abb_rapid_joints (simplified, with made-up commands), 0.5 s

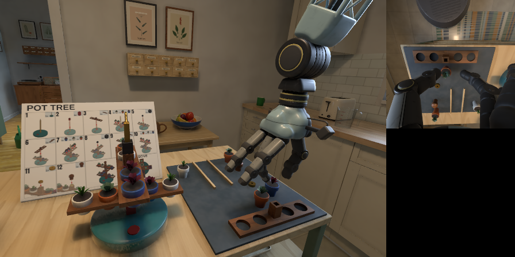R joints 14 22 5 133 -1 26 -81, 503 -64 153, 0 3 -100, 29 96 3, 44, tips 0 -34 175, 30 124 157, 0 33 178, -30 124 157. Torso joints 615. Camera 285 389 399, 75 -59 -29, -60 -80 5
MoveAbsJ [13.5,22.2,5.1,132.9,-1.0,25.7,-81.0], v10, fine, tool0;
g_MoveTo 44.0;
Set_thumb [0.0,-34.4,175.4];
Set_index [30.3,124.5,156.9];
Set_middle [0.0,32.9,178.3];
Set_ring [-30.3,124.3,157.0];
Set_torso [615.4];

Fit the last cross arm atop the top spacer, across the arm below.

MoveAbsJ [15.5,28.6,4.9,134.2,-2.8,18.0,-84.6], v150, fine, tool0;
g_MoveTo 43.8;
Set_thumb [0.0,-34.6,175.4];
Set_index [30.3,124.7,156.7];
Set_middle [0.0,32.8,178.4];
Set_ring [-30.3,124.4,156.9];
